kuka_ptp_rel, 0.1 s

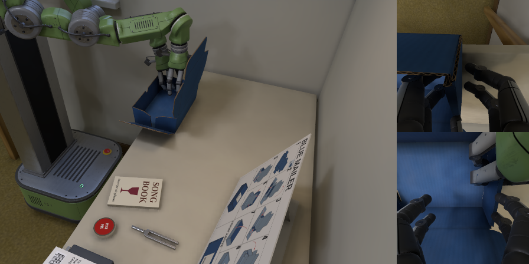R joints -27 27 39 34 40 -120 -22, 580 54 89, 4 0 -100, 1 100 0, 101, tips 19 -58 147, 18 59 146, -18 58 147, -18 -58 147. L joints -10 -18 46 77 30 -99 -52, 532 122 29, 38 -6 -92, 4 100 -4, 15, tips 18 11 144, 18 -20 142, -18 -20 145, -18 10 145. Torso joints 684. Base. Camera 922 -951 802, -18 72 -67, 95 30 6

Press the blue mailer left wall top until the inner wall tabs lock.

R: GRIP(85.9)
L: PTP_REL {A1 1.41, A2 -0.71, A3 1.14, A4 0.57, A5 3.52, A6 -1.59, A7 -0.70}
L: GRIP(57.8)
L: SET_thumb({thumb_x 0.0, thumb_y 7.1, thumb_z 0.5})
L: SET_index({index_x 0.0, index_y -10.1, index_z 0.7})
L: SET_middle({middle_x 0.0, middle_y -11.0, middle_z 0.3})
L: SET_ring({ring_x 0.0, ring_y 7.0, ring_z 0.3})
